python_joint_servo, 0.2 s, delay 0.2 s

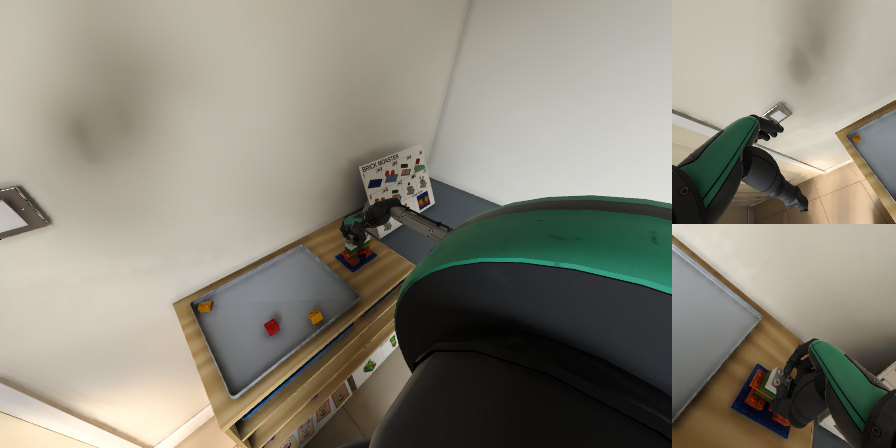R joints -1 56 3 79 63 -46 -11, 459 -543 89, 1 -1 -100, 100 -5 2, 8, tips 18 31 106, 18 62 108, 6 44 65, -10 43 58, -21 41 52. L joints 87 22 -47 98 51 -115 52, 494 72 521, 1 1 -100, -100 0 -1, 96, tips 15 12 123, 21 -106 124, 4 -106 125, -13 -107 122, -28 -104 102. Torso joints 373. Base. Head -45 37. Camera 71 -62 645, 55 -57 -61, -71 -70 2
right.servo_j([-0.025, 0.986, 0.047, 1.373, 1.108, -0.801, -0.193])
right.gripper.move(0.008)
right.move_thumb(0.018, 0.031, 0.106)
right.move_index(0.018, 0.062, 0.108)
right.move_middle(0.006, 0.044, 0.065)
right.move_ring(-0.010, 0.043, 0.058)
right.move_little(-0.021, 0.041, 0.052)
left.servo_j([1.514, 0.389, -0.812, 1.712, 0.895, -2.001, 0.899])
left.gripper.move(0.096)
left.move_thumb(0.015, 0.012, 0.123)
left.move_index(0.021, -0.106, 0.124)
left.move_middle(0.004, -0.106, 0.125)
left.move_ring(-0.013, -0.107, 0.122)
left.move_little(-0.028, -0.104, 0.102)
torso.move(0.373)
base.move(0.000, 0.000, 0.000)
head.move(-0.789, 0.642)

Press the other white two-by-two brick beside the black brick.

right.servo_j([-0.021, 0.970, 0.038, 1.351, 1.109, -0.782, -0.214])
right.gripper.move(0.000)
right.move_thumb(0.018, 0.039, 0.103)
right.move_index(0.020, 0.053, 0.104)
right.move_middle(0.006, 0.045, 0.063)
right.move_ring(-0.010, 0.043, 0.057)
right.move_little(-0.021, 0.041, 0.051)
left.servo_j([1.516, 0.385, -0.815, 1.705, 0.893, -1.999, 0.898])
